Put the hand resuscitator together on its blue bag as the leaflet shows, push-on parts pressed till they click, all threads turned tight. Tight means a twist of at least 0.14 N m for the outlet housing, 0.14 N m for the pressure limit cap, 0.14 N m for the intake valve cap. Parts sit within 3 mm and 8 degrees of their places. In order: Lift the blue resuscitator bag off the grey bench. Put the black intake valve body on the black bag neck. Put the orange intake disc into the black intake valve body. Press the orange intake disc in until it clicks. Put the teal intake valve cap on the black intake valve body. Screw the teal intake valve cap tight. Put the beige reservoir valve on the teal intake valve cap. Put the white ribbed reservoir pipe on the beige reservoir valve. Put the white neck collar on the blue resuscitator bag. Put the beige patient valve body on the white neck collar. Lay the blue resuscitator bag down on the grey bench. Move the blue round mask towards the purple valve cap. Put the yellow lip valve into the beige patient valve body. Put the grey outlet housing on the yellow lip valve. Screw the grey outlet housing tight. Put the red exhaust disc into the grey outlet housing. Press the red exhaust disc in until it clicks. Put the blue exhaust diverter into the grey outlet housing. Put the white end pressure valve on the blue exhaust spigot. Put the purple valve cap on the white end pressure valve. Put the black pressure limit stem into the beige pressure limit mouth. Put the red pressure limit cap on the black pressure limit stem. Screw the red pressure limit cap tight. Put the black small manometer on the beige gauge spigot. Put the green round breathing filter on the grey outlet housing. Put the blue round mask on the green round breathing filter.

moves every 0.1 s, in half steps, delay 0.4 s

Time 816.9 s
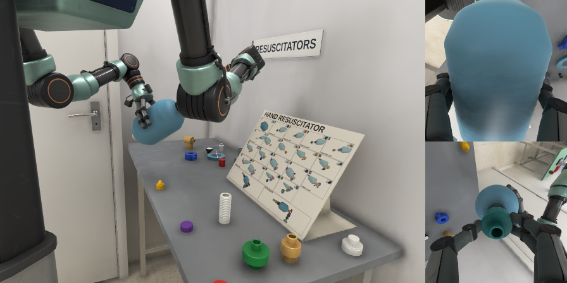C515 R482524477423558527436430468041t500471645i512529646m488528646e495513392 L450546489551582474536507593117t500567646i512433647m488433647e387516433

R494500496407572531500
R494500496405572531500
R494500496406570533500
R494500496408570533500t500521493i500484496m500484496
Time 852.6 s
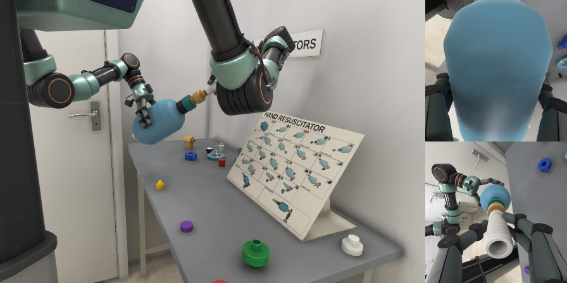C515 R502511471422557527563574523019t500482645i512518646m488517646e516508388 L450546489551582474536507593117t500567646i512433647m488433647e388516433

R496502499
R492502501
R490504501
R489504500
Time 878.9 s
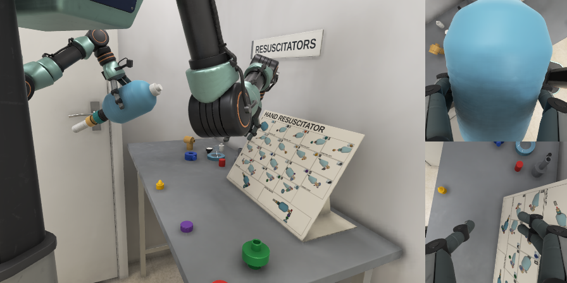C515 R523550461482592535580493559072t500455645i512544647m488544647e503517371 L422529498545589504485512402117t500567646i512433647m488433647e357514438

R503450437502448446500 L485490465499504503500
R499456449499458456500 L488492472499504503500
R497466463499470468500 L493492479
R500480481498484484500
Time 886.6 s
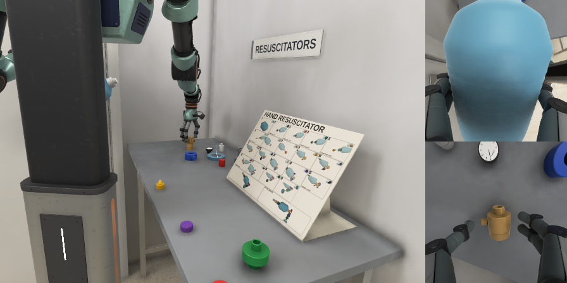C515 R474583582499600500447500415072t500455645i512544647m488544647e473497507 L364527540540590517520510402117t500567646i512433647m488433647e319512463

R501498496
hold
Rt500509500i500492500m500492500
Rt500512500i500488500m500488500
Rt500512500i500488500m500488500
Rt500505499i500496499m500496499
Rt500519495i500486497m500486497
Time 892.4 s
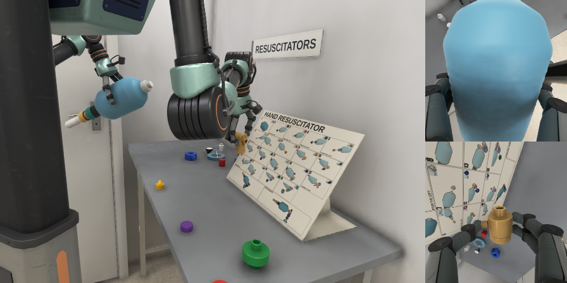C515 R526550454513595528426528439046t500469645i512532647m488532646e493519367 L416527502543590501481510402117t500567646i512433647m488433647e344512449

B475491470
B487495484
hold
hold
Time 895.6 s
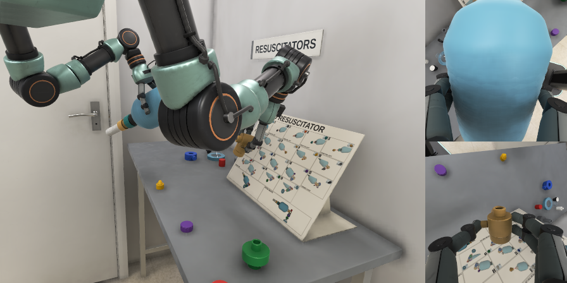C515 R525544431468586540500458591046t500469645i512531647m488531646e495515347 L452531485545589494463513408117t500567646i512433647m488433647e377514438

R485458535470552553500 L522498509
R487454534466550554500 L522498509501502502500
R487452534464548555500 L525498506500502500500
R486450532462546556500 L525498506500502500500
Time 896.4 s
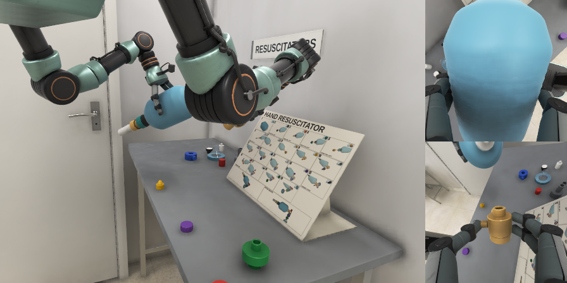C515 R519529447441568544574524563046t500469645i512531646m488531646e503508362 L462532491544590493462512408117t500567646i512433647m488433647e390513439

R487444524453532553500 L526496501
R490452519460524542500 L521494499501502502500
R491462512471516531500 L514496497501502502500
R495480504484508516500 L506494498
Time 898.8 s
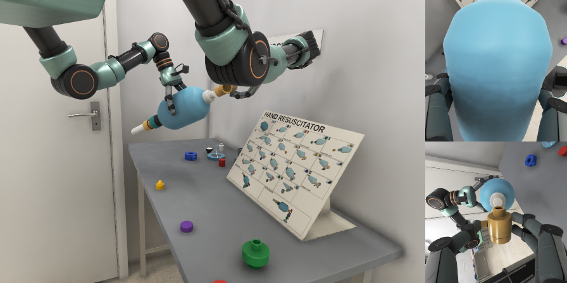C515 R514508466422546543545588489046t500469645i512531646m488532646e510494379 L473532492543590490457511410117t500567646i512433647m488433647e402510441

hold
hold
R497498499t500529490i500476493m500476493
R496498501t500540482i500467488m500467488
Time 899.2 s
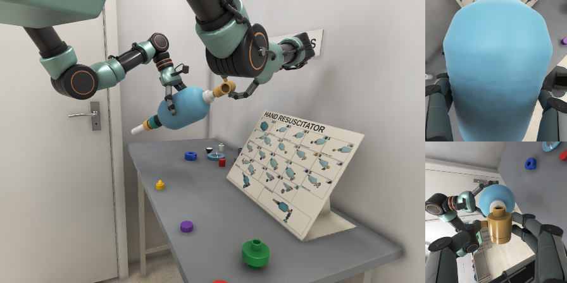C515 R513509471422546542546588488046t500469645i512531646m488531646e510489383 L473532493543590490457510410117t500567646i512433647m488433647e402510441

R494500502t500542480i500465486m500466487
R492502501i500464486m500465487
R491502499
R489502500
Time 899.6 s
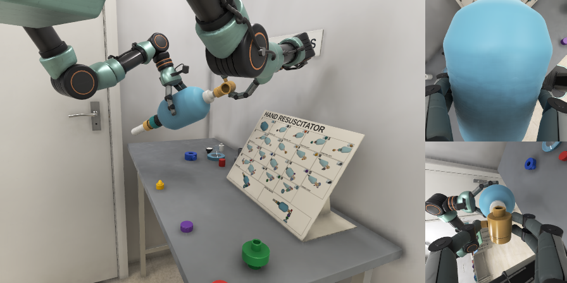C515 R513509471422546542546588488046t500469645i512531646m488531646e510489383 L473532493543590490457510410117t500567646i512433647m488433647e402510441

R490502501
R490502501
R490502501
R490502501
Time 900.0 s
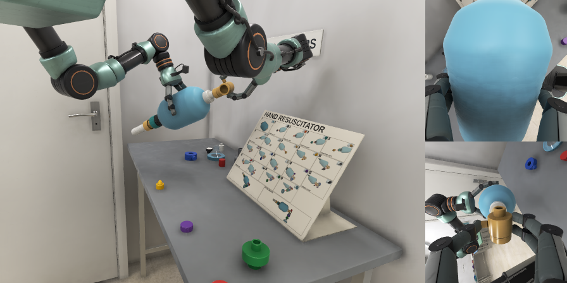C515 R512510472422546542546588488045t500470645i512531646m488531646e509489384 L473532493543590490457510410117t500567646i512433647m488433647e402510441

R490502501503500501500
R488502502
R488502502
R490502501
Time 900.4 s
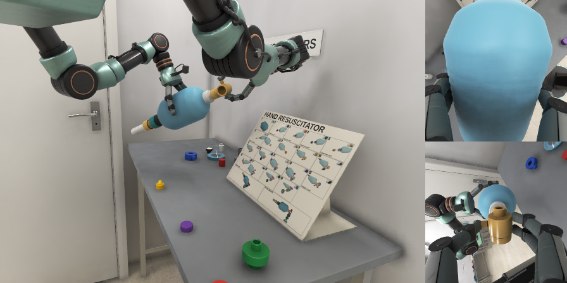C515 R510511473422546542546588488045t500470645i512531646m488531646e508490384 L473532493543590490458510410117t500567646i512433647m488432647e402510441

R488502502500500500500
R486502503 L501494496
R484504503
R482506504
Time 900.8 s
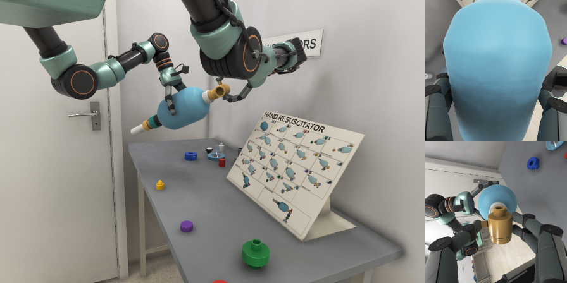C515 R509512474422546543546588489045t500470645i512531646m488532646e507490384 L473532493542590490458510410117t500567646i512433647m488432647e402510441

R480506505
R479506505
R477508506
R477508506t500542479i500465487m500465488
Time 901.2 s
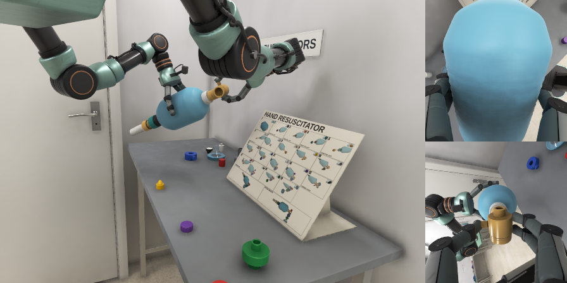C515 R508513474422546542546588489045t500470645i512532646m488532646e506490385 L472533493542590491458510410117t500567646i512433647m488432647e401510441

R475510507
R473510507
R471510508
R471510508
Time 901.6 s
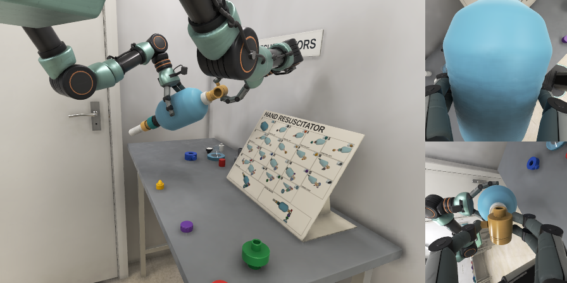C515 R507513475422547543547588489045t500470645i512532646m488532646e506490385 L471533494541591491458510410117t500567646i512433647m488432647e401510441

hold
hold
hold
R474508505
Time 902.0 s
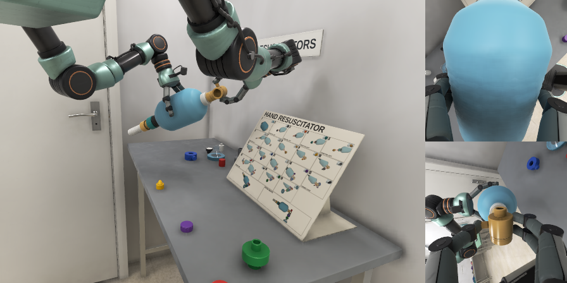C515 R506514476423547543547588489045t500471644i512532646m488532646e505490385 L471534494541591491459509409117t500567646i512432647m488432647e400510441

R470508506
R468510507
R467512509
R467514509
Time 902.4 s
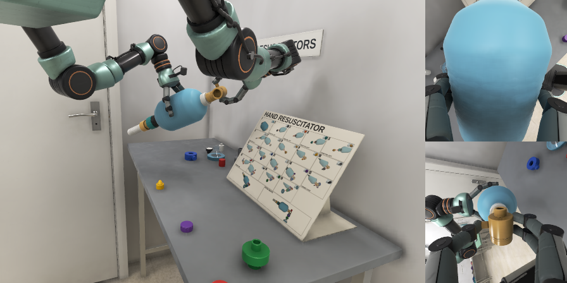C515 R506514476423547543547588488045t500471644i512532646m488532646e505490385 L471534494541591491459509409117t500567646i512432647m488432647e400510441

hold
R470510506
hold
hold
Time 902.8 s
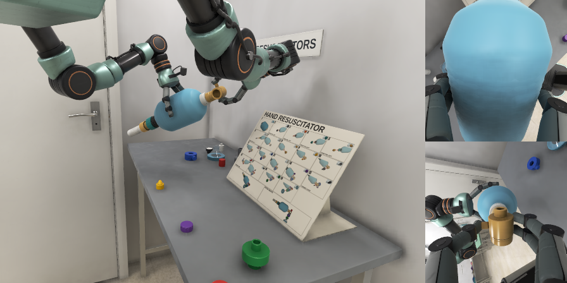C515 R505514476423547543547588489045t500471644i512533646m488533646e505491386 L470534494541591491459509409117t500567646i512432647m488432647e400510441

R497496491
R520482478
R524482479
R518488485
R509492490
hold
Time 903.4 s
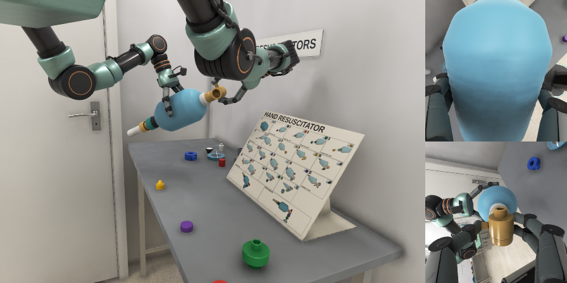C515 R506514476423547543547588489045t500471644i512533646m488532646e505491385 L471534494541590490459509409117t500567646i512432647m488432647e400510441

hold
R504494494
hold
hold
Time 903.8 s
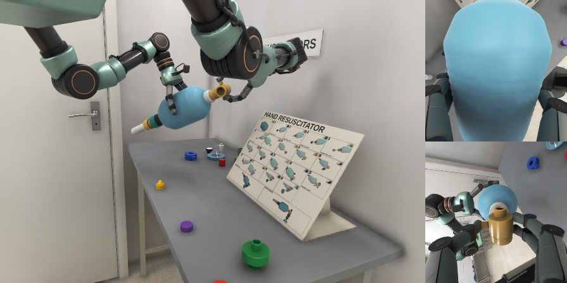C515 R509512473422546542546588489045t500471644i512532646m488533646e507490384 L474532492543590490458510410117t500567646i512432647m488432647e402510440

R501496496t500522493i500481496m500481496
R496500499t500501500i500499500m500499500
R494500500t500499500i500501500m500501500
Rt500498500i500502500m500503500
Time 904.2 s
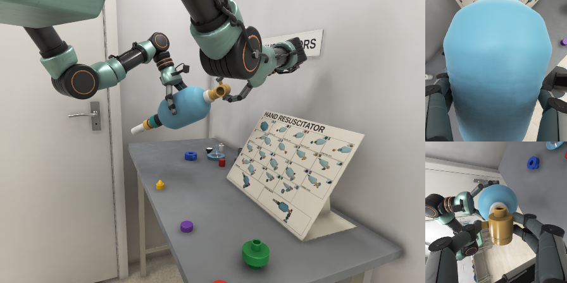C515 R509512474422546542546588489045t500471644i512532646m488533646e507490384 L474532492543590490458510410117t500567646i512432647m488432647e402510440

R499496496t500498500i500503500m500503500
Rt500492500i500507500m500507500
R506494492t500491500i500507500m500506500
R513490489i500504500m500503500
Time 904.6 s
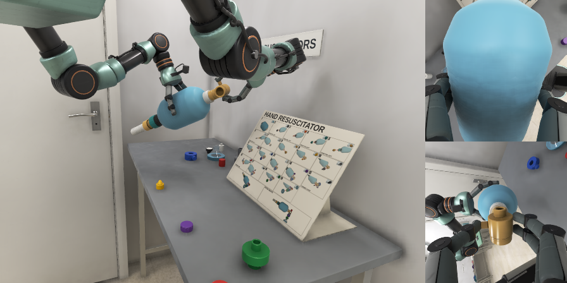C515 R509512474422546542546588489050t500468645i512534646m488534647e507490384 L473532493542590490458510410117t500567646i512432647m488432647e402510441

R525482481t500497501m500501500
R534476475
R527482480
hold
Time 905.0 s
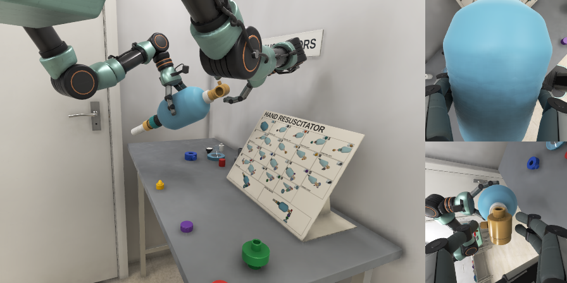C515 R509512474422546542546588489063t500460645i512540646m488540647e507490384 L473532493542590490457510410117t500567646i512433647m488432647e402510441

hold
hold
hold
hold
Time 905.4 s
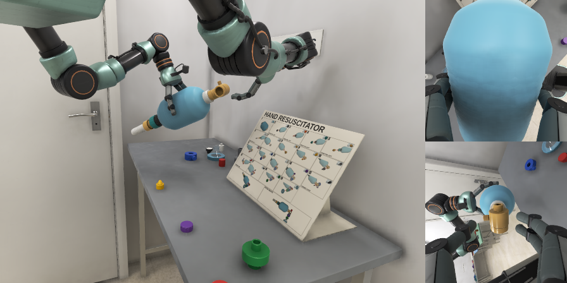C515 R515508470422546543546588489065t500458646i512541646m488540647e511489383 L473532493543590490457510410117t500567646i512433647m488432647e402510441

hold
R496498495
hold
hold
hold
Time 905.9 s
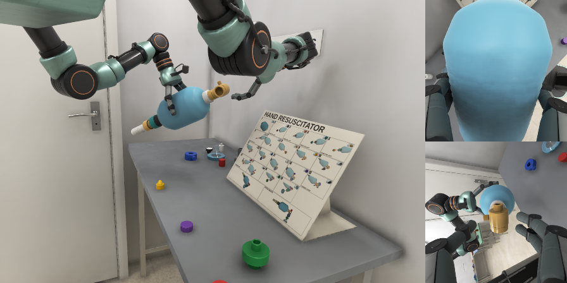C515 R515508470422546542546588489065t500458646i512541646m488540647e511489383 L473532493543590490457510410117t500567646i512433647m488432647e402510441

R521510480502504487500 L491516503501494508500
R543524459505506471500 L484542508500486517500
R566538434506508456500 L474566509499480528500
R573540419507510447500 L467576508501476534500
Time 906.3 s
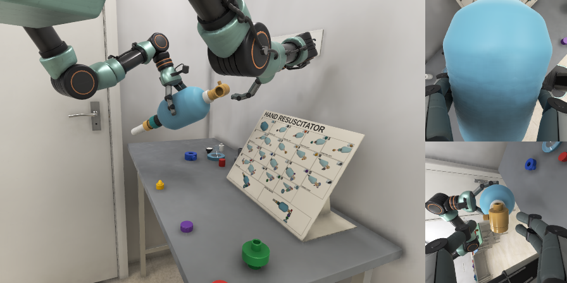C515 R515509470422546542546588489065t500458646i512541646m488540647e511489383 L473532493543590490457510410117t500567646i512433647m488432647e402510441

R572540405505510441500 L460582506503476537500
R564538399502510440500 L455582503505478538500
R543546400494512447500 L456578501506482536500
R522558401488514453500 L460576499505486532500
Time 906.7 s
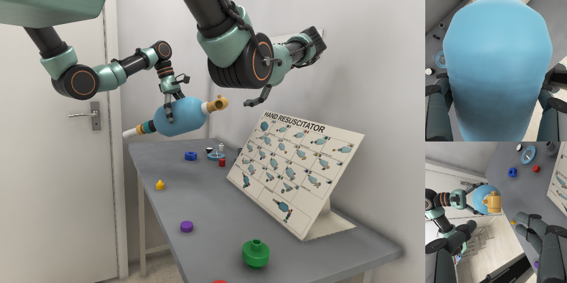C515 R525515462436561547564576489065t500458646i512541646m488540647e511495376 L469543495531595493466505406117t500567646i512432647m488432647e403510439

R502568402482518462500 L472572499504492522500
R492570399482520466500 L482568498504496511500
R485564391480522469500 L490564497502498506500
R480552384480522469500 L495556498
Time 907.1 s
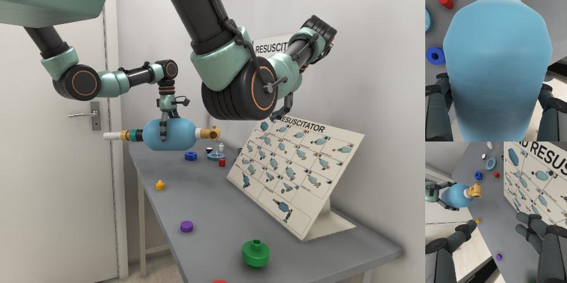C515 R538525442468580551587546482065t500459646i512541646m488540647e510506358 L460560496506600499480500402117t500567646i512432647m488432647e406511436

R478534378482522466500 L499540498
R476518379484520465500 L497530497
R478504402487516470500 L497516499
R482496430493510479500 L497508499
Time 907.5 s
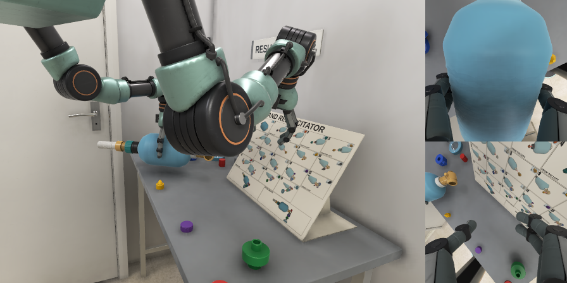C515 R537539421497591542591520465065t500459646i512541646m488540647e498516338 L457575496497600500483499402117t500567646i512432647m488432647e407511435

R489494463 L500502500
R497498486499502496500
hold
R500500500
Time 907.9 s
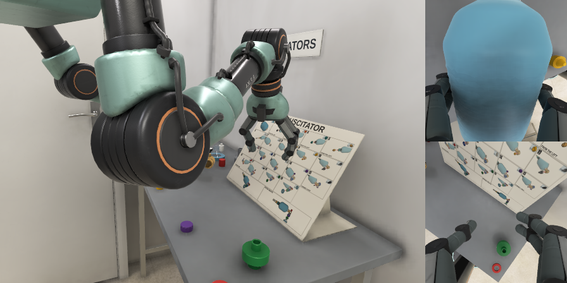C515 R534542398522592532588496452065t500459646i512541646m488540647e483518318 L457581496498600500483500402117t500567646i512432647m488432647e407510436

hold
hold
L497494497
L497494497
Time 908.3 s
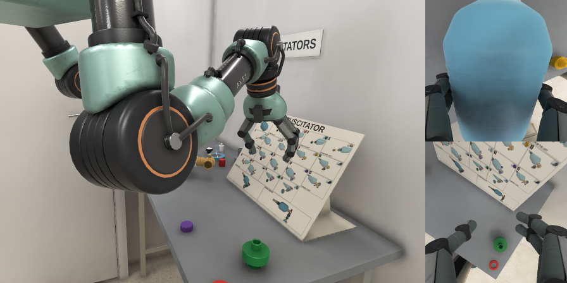C515 R533542395525592531587493451065t500459646i512541646m488540647e480518314 L457582496497600500483500402117t500567646i512432647m488432647e407510436

hold
hold
hold
L497498499
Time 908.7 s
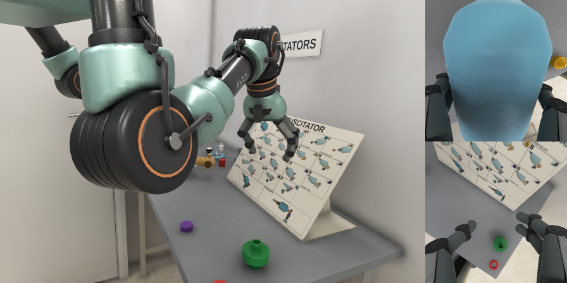C515 R533542395525592531587493451065t500459646i512541646m488540647e480518314 L457582496498600500483500402117t500567646i512432647m488432647e407510436

L497500499
L497500499
L497496499
hold
L499496498
L499496498
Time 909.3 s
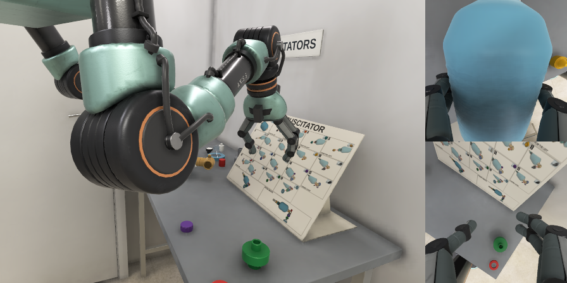C515 R533542396525592531587493451065t500459646i512541646m488540647e480518314 L457582496498600500483500402117t500567646i512433647m488432647e407510436

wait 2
L499498498t500462503i500531504m500531504
Lt500487503i500510503m500510503
Lt500501500i500499500m500499500
Lt500502500i500498500m500498500
Lt500503500i500498500m500498500
Lt500503501i500497501m500497501
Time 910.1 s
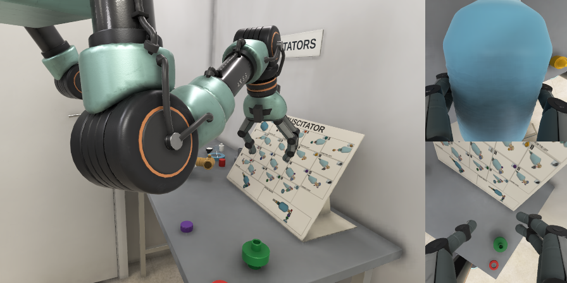C515 R533542395525592531587493451065t500459646i512541646m488540647e480518314 L457582496497600500483500402118t500567646i512432647m488432647e407510436

Lt500512496i500489496m500488495
Lt500513494m500490495
Lt500509495i500494496m500494496
Lt500502499i500498499m500499499
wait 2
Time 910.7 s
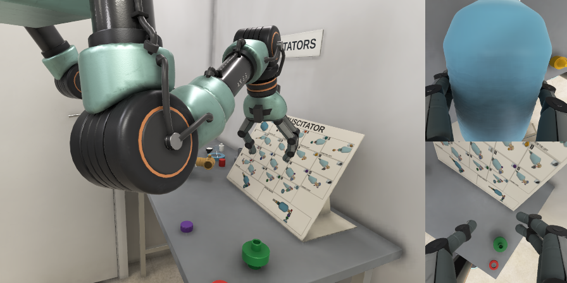C515 R533542395525592531587493451065t500459646i512541646m488540647e480518314 L457582495497600500483500402126t500578644i512423645m488422645e407510436

hold
hold
hold
hold
hold
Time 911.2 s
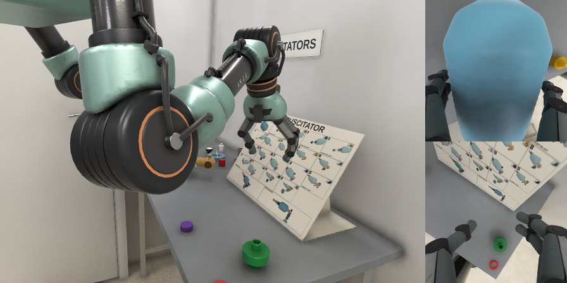C515 R533542395525592531587493451065t500459646i512541646m488540647e480518314 L457582495497600500483500402126t500582642i512419643m488419643e407510436

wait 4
L497490499
L497476499
L499448498
L499424498
L501404497
L501402497
L499432498
L500472500500500500500
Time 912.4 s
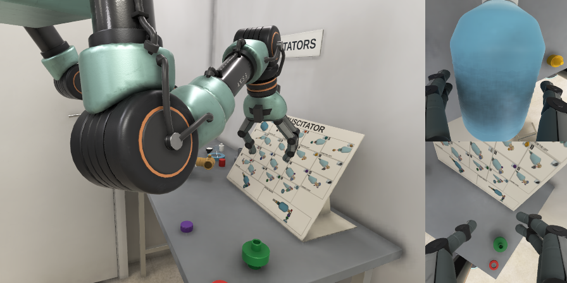C515 R533542396525592531587493451065t500459646i512541646m488540647e480518314 L457578496497600500483500402126t500582642i512419643m488419643e407510435

L497498499
hold
L497496499
L497482499
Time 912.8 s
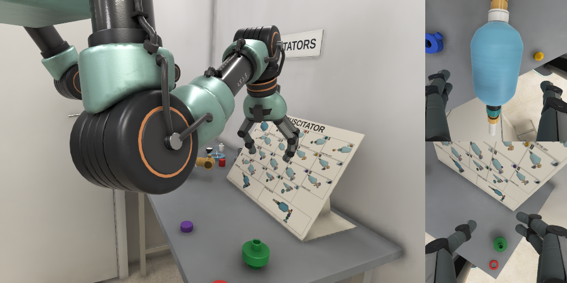C515 R533542395525592531587493451065t500459646i512541646m488540647e480518314 L457560495498600501483500402126t500582642i512419643m488419643e408510435

L500466500
L499462498
L499466498
L497480499
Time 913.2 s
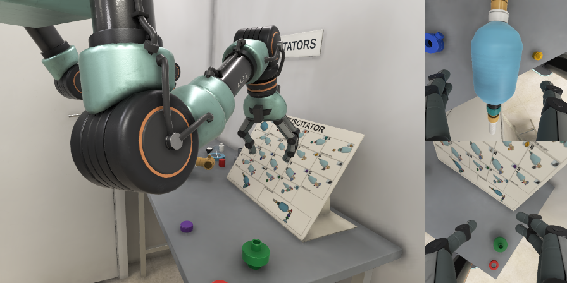C515 R533542396525592531587493451065t500459646i512541646m488540647e480518314 L457560495498600500483500402126t500582642i512419643m488419643e408510435

L497490499
hold
hold
hold
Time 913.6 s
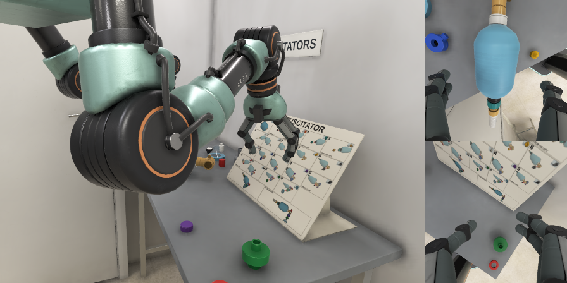C515 R533542395525592531587493451065t500459646i512541646m488540647e480518314 L457553495498600500483500402126t500582642i512419643m488419643e408510435

hold
L500500500
hold
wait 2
B502502498
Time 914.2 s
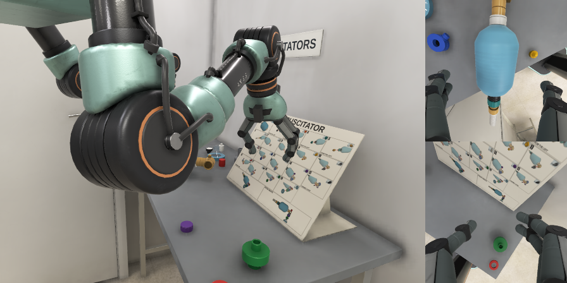C515 R533542395525592531587493451065t500459646i512541646m488540647e480518314 L457552495498600500483500402126t500582642i512419643m488419643e409510435

B509508494
B519516487
B529524479
B538531473
B546538468
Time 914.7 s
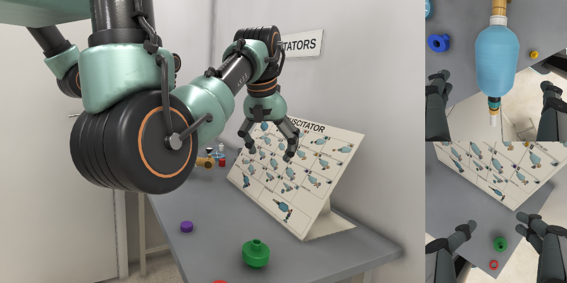C515 R533542395525592531587493451065t500459646i512541646m488540647e480518314 L458552496498600501482500402126t500582642i512419643m488419643e409510436

B551542465
B551542464
B553542463
B550540465
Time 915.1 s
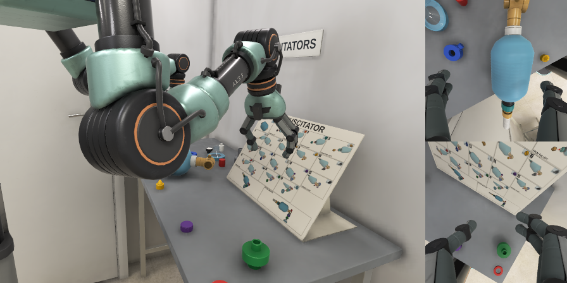C515 R535542404527592530584493445065t500459646i512541646m488540647e478518325 L466552509498600501476500403126t500582642i512419643m488419643e413509450

B546537467
B540533471
B532526477
B522519484
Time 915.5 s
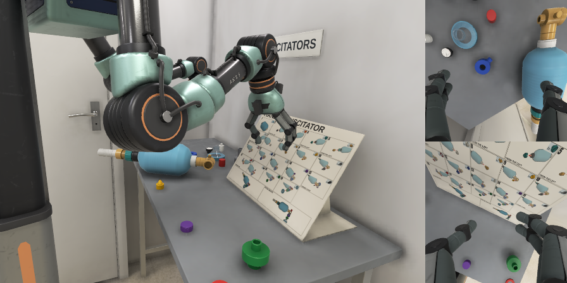C515 R540542420530592526577493437065t500459646i512541646m488540647e475518346 L483553531498600501466500406126t500582642i512419643m488419643e423509477

B511510492
hold
hold
hold
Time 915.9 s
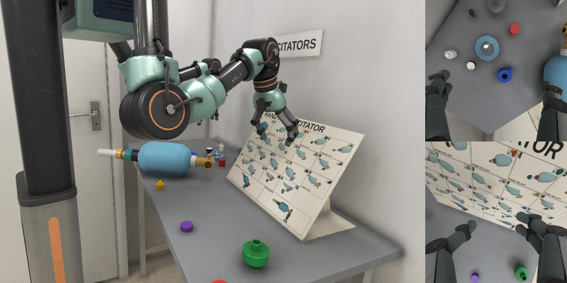C515 R545542431532592524572493431065t500459646i512541646m488540647e474518362 L496553546498600500459499409126t500582642i512419643m488419643e433510497

hold
hold
hold
hold
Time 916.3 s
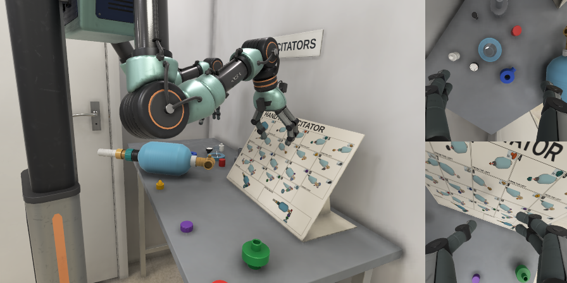C515 R545542430532592524572493431065t500459646i512541646m488540647e474518365 L497552546498600501458500409126t500582642i512419643m488419643e435510501

hold
hold
hold
hold
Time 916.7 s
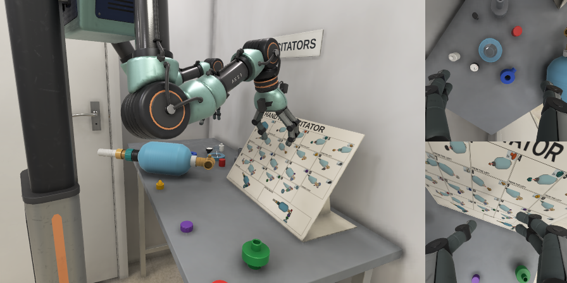C515 R546542431532592524572493431065t500459646i512541646m488540647e474518366 L498553547498600501458500409126t500582642i512419643m488419643e435509501

Lt500499500i500501500
Lt500496502i500503502m500503502
Lt500494503i500505503m500505503
Lt500494503i500506503m500506503
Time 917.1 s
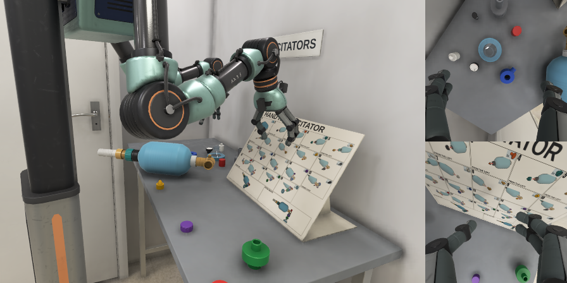C515 R546542430532592524572493431065t500459646i512541646m488540647e474518365 L498552547498600501458500409126t500582642i512419643m488419643e435510501

hold
hold
Lm500501501
hold
